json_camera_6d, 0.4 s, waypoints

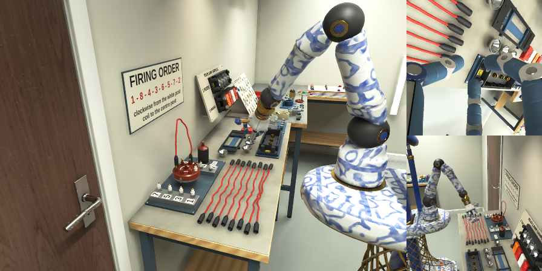R 209 -2 1160, -13 53 84, 32 -78 54, 29, tips 0 -23 146, 19 11 146, -20 12 146. Base. Camera 623, -3 -93 -37
{"arm": {"position": [0.209, -0.002, 1.160], "rotation": [-0.939, -0.337, 0.074, 0.321, -0.777, 0.542], "gripper": 0.029, "thumb": [0.000, -0.023, 0.146], "index": [0.019, 0.011, 0.146], "middle": [-0.020, 0.012, 0.146]}, "base": [0.000, 0.000, 0.000]}

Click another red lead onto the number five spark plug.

{"arm": {"position": [0.214, 0.071, 1.090], "rotation": [-0.982, -0.043, 0.181, 0.169, -0.612, 0.773], "gripper": 0.029, "thumb": [0.000, -0.023, 0.146], "index": [0.020, 0.011, 0.146], "middle": [-0.020, 0.012, 0.146]}, "base": [0.000, 0.000, 0.000]}
